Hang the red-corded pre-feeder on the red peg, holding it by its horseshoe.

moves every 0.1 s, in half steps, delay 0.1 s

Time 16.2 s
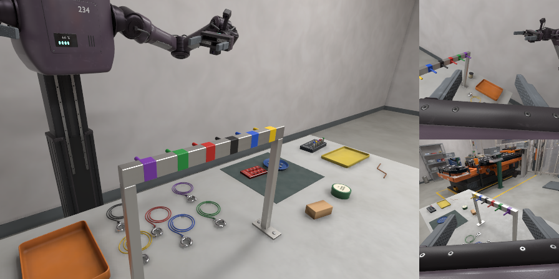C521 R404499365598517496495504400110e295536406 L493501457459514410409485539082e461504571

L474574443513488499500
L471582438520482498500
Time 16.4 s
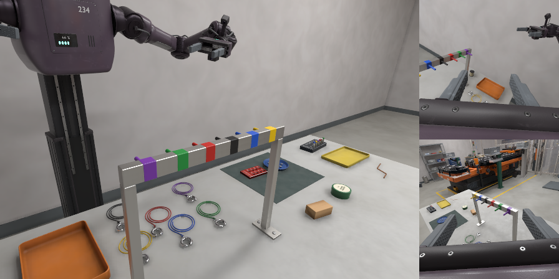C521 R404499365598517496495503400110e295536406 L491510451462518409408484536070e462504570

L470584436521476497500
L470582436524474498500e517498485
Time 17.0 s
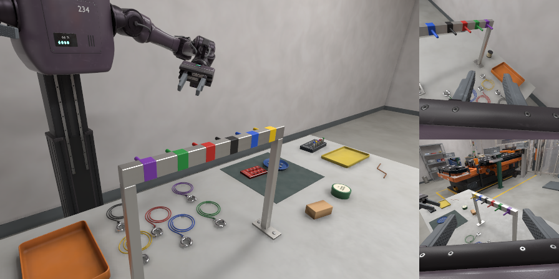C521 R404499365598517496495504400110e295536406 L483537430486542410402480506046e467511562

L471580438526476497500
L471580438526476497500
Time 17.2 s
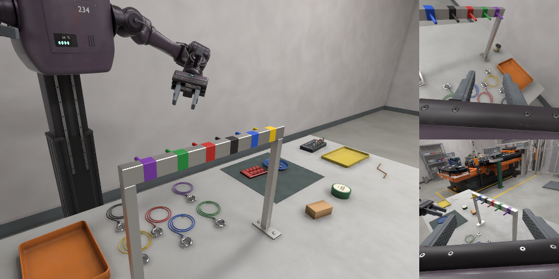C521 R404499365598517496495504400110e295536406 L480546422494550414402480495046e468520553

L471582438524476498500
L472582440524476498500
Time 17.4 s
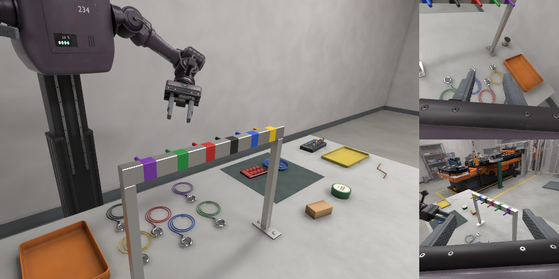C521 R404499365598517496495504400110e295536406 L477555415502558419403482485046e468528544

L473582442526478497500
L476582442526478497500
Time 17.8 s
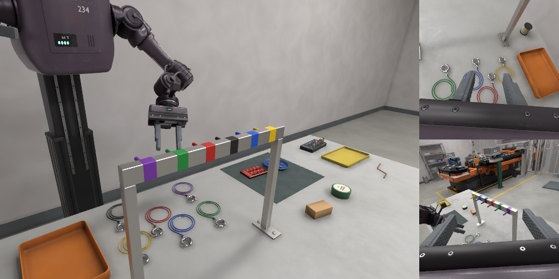C521 R404499364598517496495504400110e295536406 L472572403514571431406488468046e466536528

L480586449523476496500
L484590452521478497500
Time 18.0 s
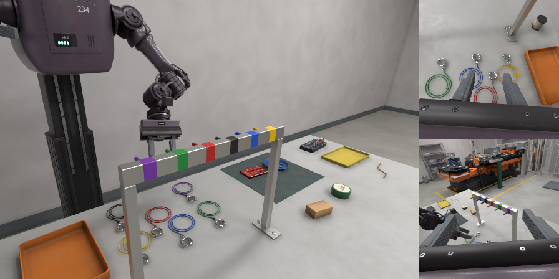C521 R404499364598517496495504400110e295536406 L469584395523578441410493457046e462541513

L487590457518482499500e472510419
R500498504 L494584466512488500500
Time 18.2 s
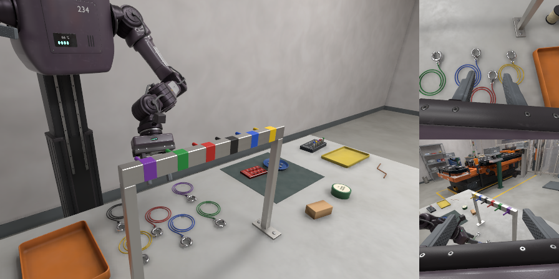C521 R403499364598517496495504400110e295536407 L468591391526581448413497451046e461541508

L497576474504492500500
L503560485
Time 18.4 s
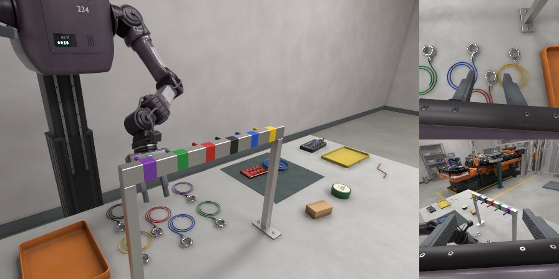C521 R403499364598517496495504400110e295536407 L467601387529584454415500447046e458542501

L503542494
L503520498
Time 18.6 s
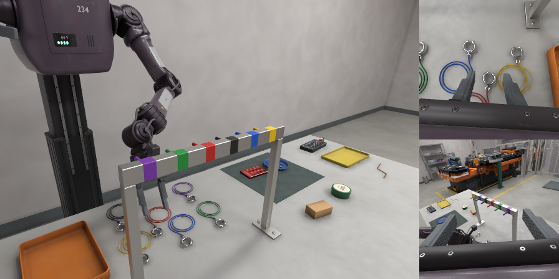C521 R404499364598517496495504400110e295536407 L467609384530584455416500445046e457542496

L501506502500500500500
hold
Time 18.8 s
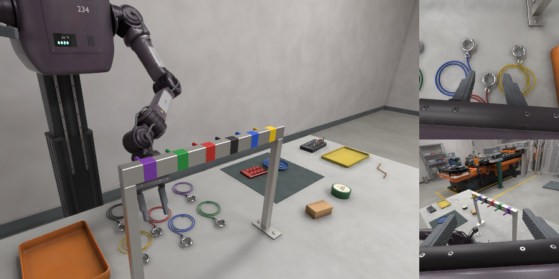C521 R404499365598517496495504400110e295536407 L467611384530584455416500445046e457542496

hold
hold
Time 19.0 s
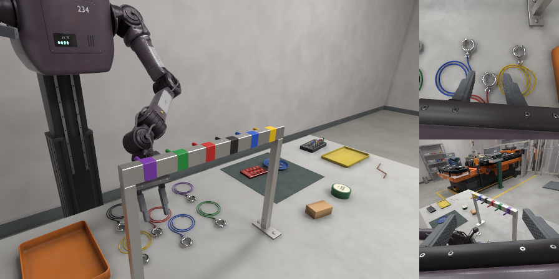C521 R404499364598517496495504400110e295536407 L467611384530584455416500445046e457542496

hold
L500498504
L500496504
hold
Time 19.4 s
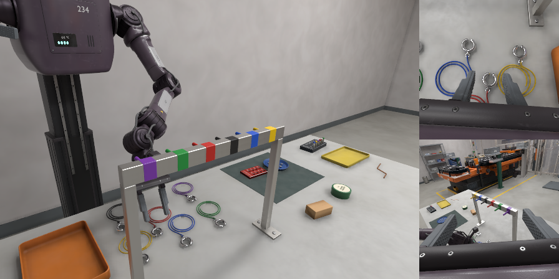C521 R404499364598517496495504400110e295536407 L467611384530584455416500445046e457542496

hold
hold
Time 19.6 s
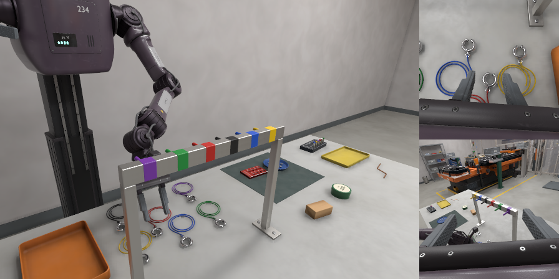C521 R404499364598517496495504400110e295536407 L467611384530584455416500445046e457542496

L501514497
L500532493
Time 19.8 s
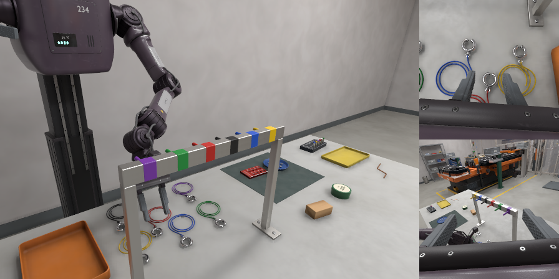C521 R404499364598517496495504400110e295536407 L467612384530584455416500445046e457542495

L500542493
L499542498
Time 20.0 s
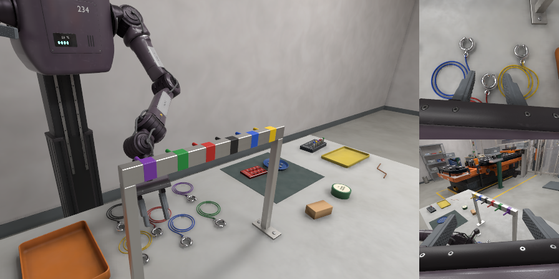C521 R404499364598517496495504400110e295536407 L467617382530584455416500445046e456541493

L501532502
L499520503
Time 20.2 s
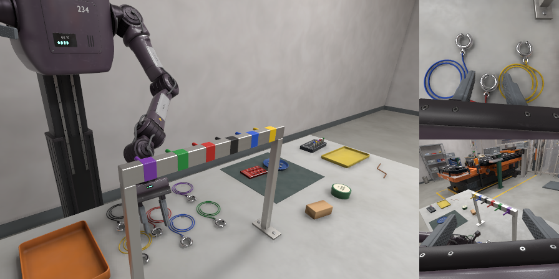C521 R404499364598517496495504400110e295536407 L467620382530584455416500445046e455541492

L499508503
hold
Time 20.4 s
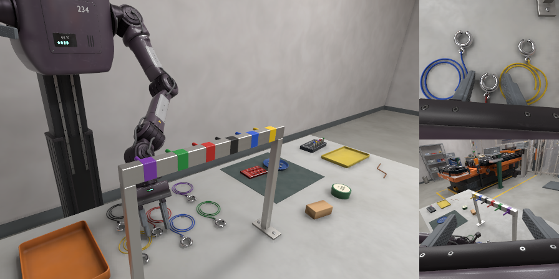C521 R404499364598517496495504400110e295536407 L467622382530584455416500445046e454542491

L499500503
hold
L499500503500500500460
L499500503500500500460
L499500503500500500460
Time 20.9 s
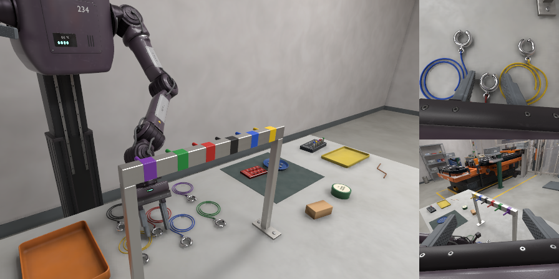C521 R404499364598517496495504400110e295536407 L467622382530584455416500445046e454542491

hold
L500500504500500500463
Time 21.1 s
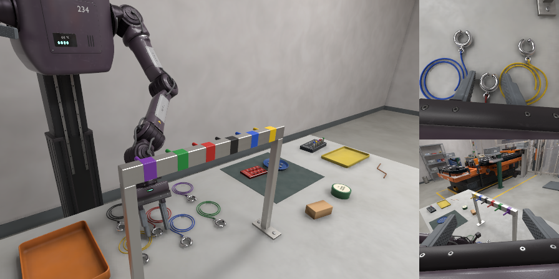C521 R404499364598517496495504400110e295536407 L467622382530584455416500445038e454542491

hold
hold
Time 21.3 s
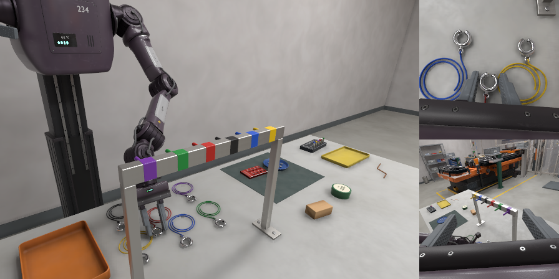C521 R403499364598517496495504400110e295536407 L467622382530584454416500445034e454542491

hold
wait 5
L501474502499500498500
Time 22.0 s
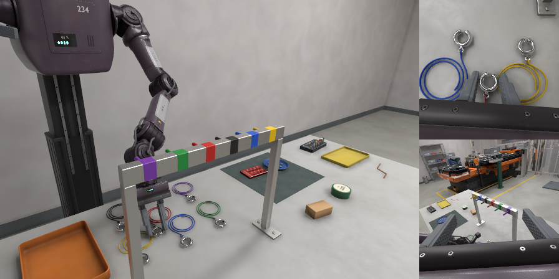C521 R403499364598517496495504400110e295536407 L467622382530584454416500445034e454542491

L503446501497500495500
L507422500487504486500e524494530
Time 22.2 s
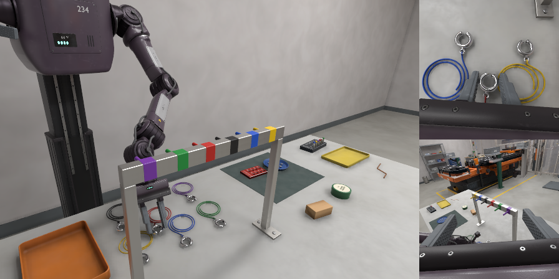C521 R404499364598517496495504400110e295536407 L468617382531583454416501445034e456541493

L507412500479506480500
L506416503474506476500
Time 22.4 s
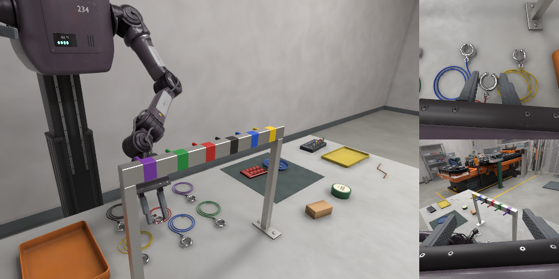C521 R404499364598517496496504400110e295536407 L468607382536577447415503447034e460540498

L507422500473506474500
L509428499472508472500
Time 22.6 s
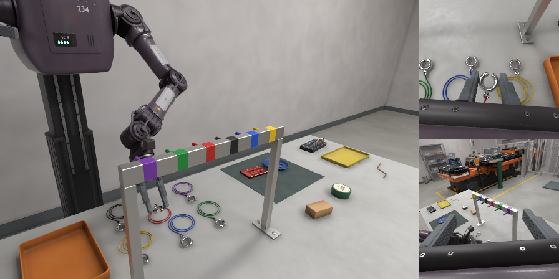C521 R403499365598517496495504400110e295536407 L469599382542567439414506449034e465537501

L511428498472508472500
L513428499472506472500
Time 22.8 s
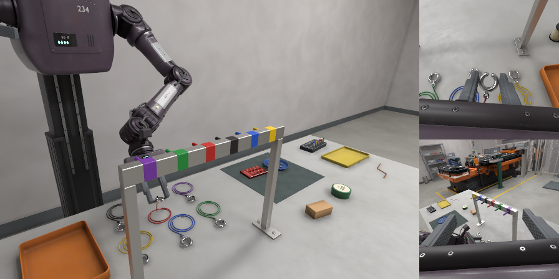C521 R404499364598517496495504400110e295535407 L470591382546556431414510450034e469533502

L514428501473506474500
L514430501473506474500
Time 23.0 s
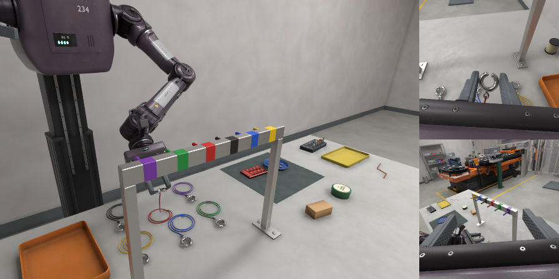C521 R404499364598517496495504400110e295535407 L472584382549545425414514451034e472530502

L515430498472506472500
L517430497472506472500
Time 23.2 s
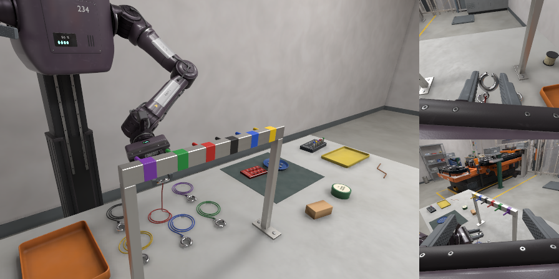C521 R404499364598517496495504400110e295535407 L473576381552532420414518452034e474527501

L517430497472508472500
L519432496472508472500
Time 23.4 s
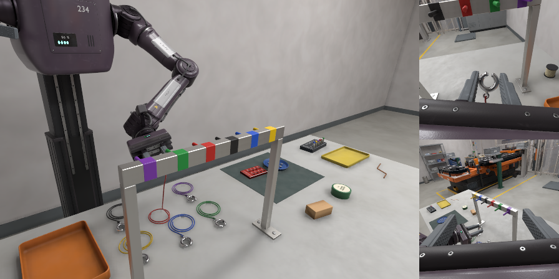C521 R404499364598517496495504400110e295535407 L475568381552518416415522452034e475526500

L520434495472506472500
L521434492472506472500
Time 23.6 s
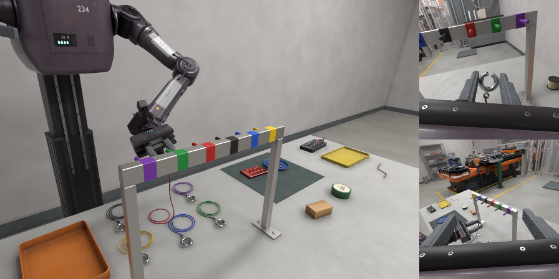C521 R404499364598517496495504400110e295535407 L478561380551504414416526452034e475525499

L523434491473506474500
L527436487476506479500
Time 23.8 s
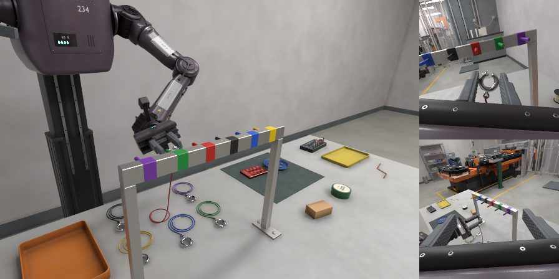C521 R404499364598517496495504400110e295535407 L480554379548490413418530451034e475525498

L531442482481504483500
L530458480489502488500
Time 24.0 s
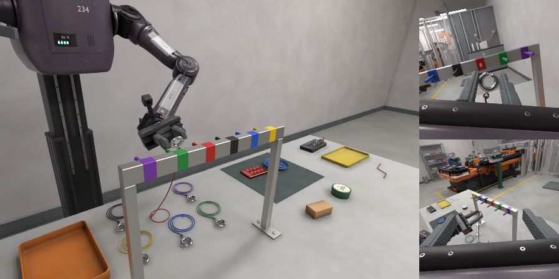C521 R404499364598517496495504400110e295535407 L484548377546481413419532450034e475524497

L524476481494502494500
L512488489
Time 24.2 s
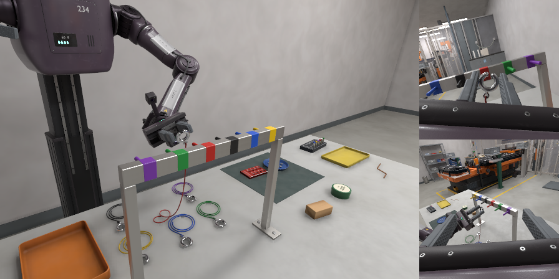C521 R404499364598517496495504400110e295535407 L486545374545477413420533450034e475523495

L503494498
hold
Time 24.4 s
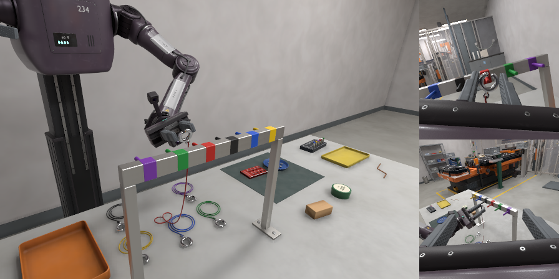C521 R404499364598517496495504400110e295536407 L487545373544477413420533450034e475523495

hold
hold
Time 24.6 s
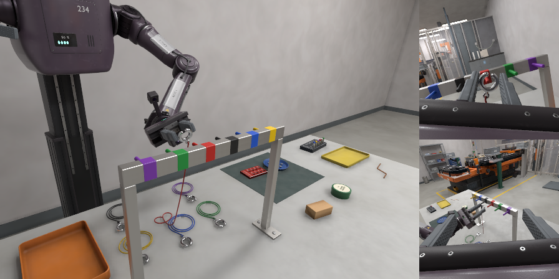C521 R403499364598517496495504400110e295536407 L487545373544477413420533450034e475523495

hold
L508504493
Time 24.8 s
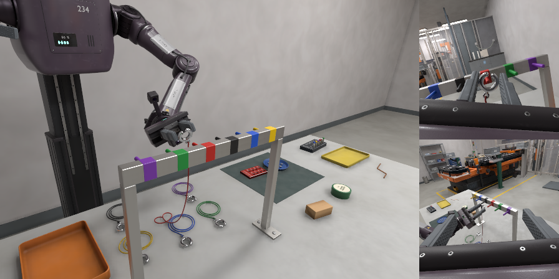C521 R404499364598517496495504400110e295536407 L487545373545477413420533450034e475523495

L514508485
L517508481
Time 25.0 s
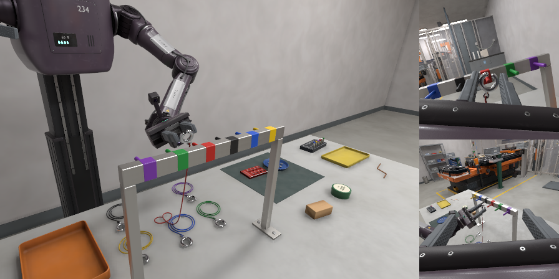C521 R404499364598517496495504400110e295536407 L489546371545477413420533450034e475523493

L516506479
L517502478
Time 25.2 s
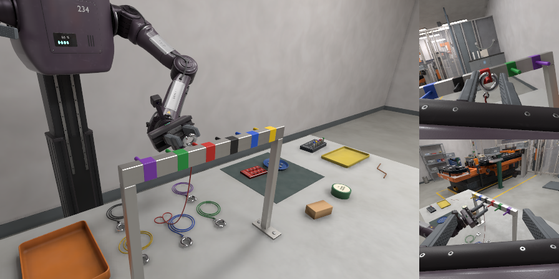C521 R404499364598517496495504400110e295535407 L491547369545477413420533450034e473524491

L519500477
L518498483
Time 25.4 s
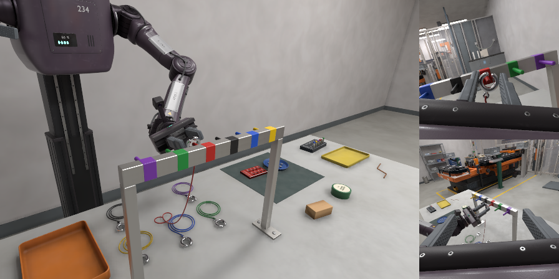C521 R404499364598517496495504400110e295535407 L492547367545477413420533450034e473524490

L513500486
L509502492
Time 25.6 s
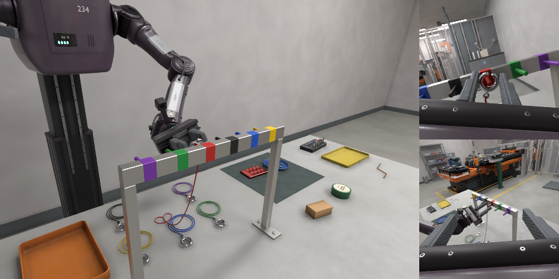C521 R404499364598517496495504400110e295536407 L494547364545477413420533450034e472524488

L505502497
hold
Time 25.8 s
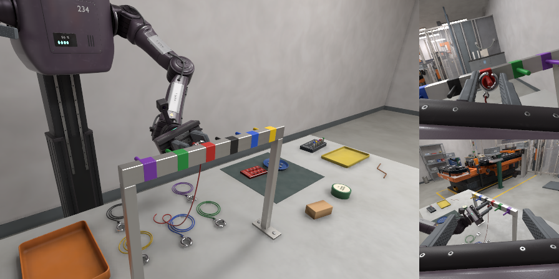C521 R404499364598517496495504400110e295536407 L495548363545477413420533450034e471524487

L499500503
hold
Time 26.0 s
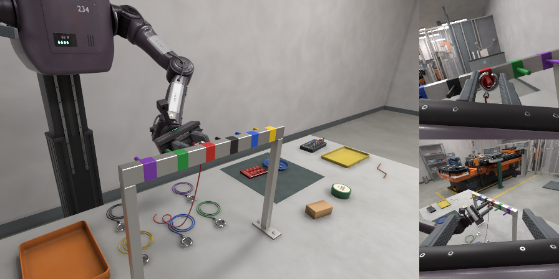C521 R404499364598517496495504400110e295536407 L495548363545477413420533450034e471524487

hold
hold
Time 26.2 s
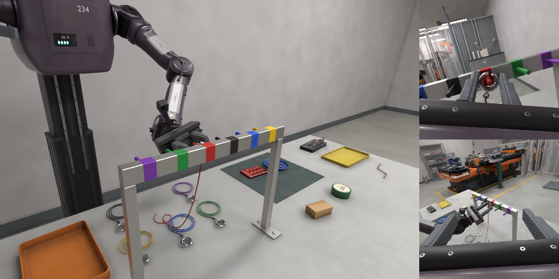C521 R404499364598517496495504400110e295536407 L495548363545477413420533450034e471524487

L500498504500500500531
hold
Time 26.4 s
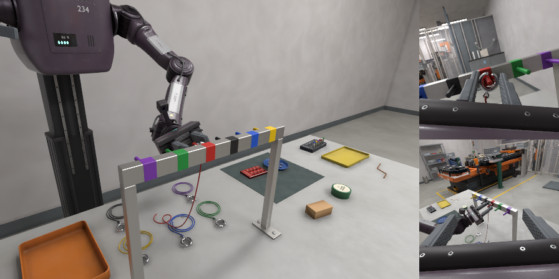C521 R404499364598517496495504400110e295536407 L495548363545478413420533450034e471524487

hold
L499496503
hold
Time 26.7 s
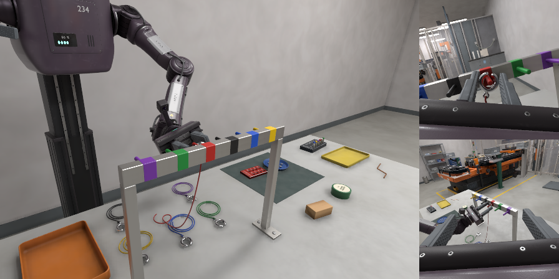C521 R404499364598517496495504400110e295536407 L495548363545478413420533450038e471524487

hold
hold
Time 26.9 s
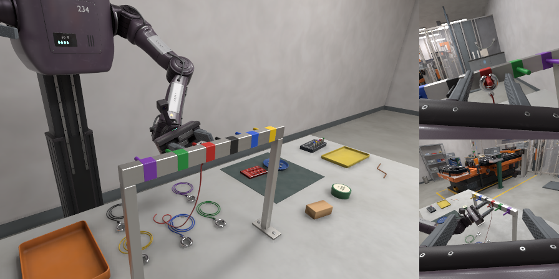C521 R404499364598517496495504400110e295536407 L495548363545477413420533450059e471524487

hold
L498498508
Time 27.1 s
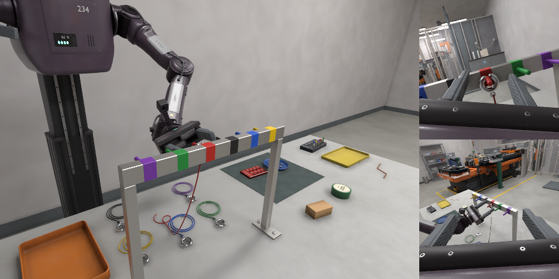C521 R404499364598517496495504400110e295536407 L495548363545477413420533450065e471524487

L487498521
L474500536
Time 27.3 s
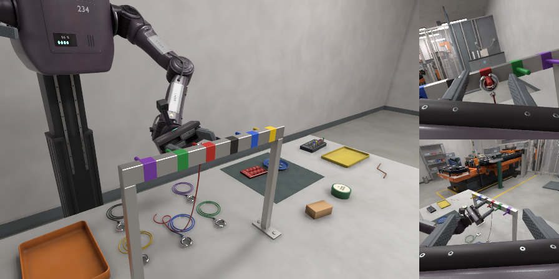C521 R404499364598517496495504400110e295536407 L495548364545477413420533450065e472524488

L462500554
L455502566e517500537
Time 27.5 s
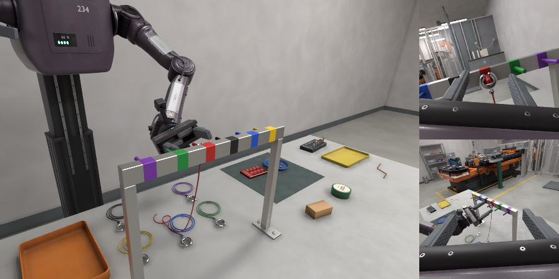C521 R404499364598517496495504400110e295536407 L491548368545478413420533450065e473525492

L453504571e514500536
L458504566
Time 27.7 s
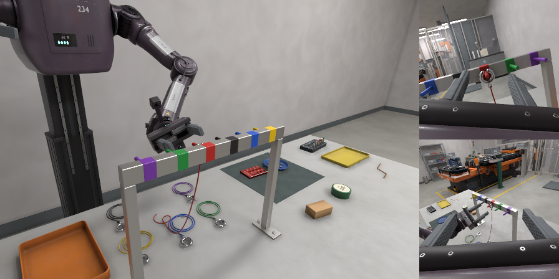C521 R404499365598517496496504400110e295536407 L486548375545478413420533450065e475524497

L464506553
L477502536
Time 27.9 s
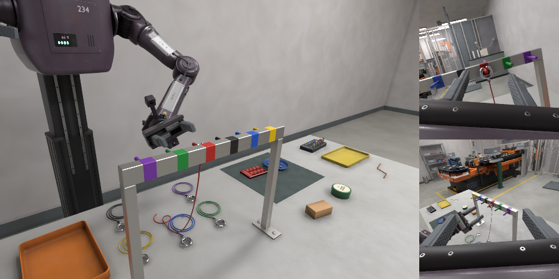C521 R404499365598517496495504400110e295536407 L481549382545478413420533450065e475525500

L488500519
L498500508
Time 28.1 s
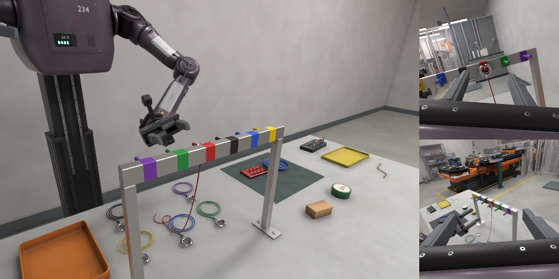C521 R403499364598517496495504400110e295536407 L479549385545478413420533450065e475525501

hold
hold
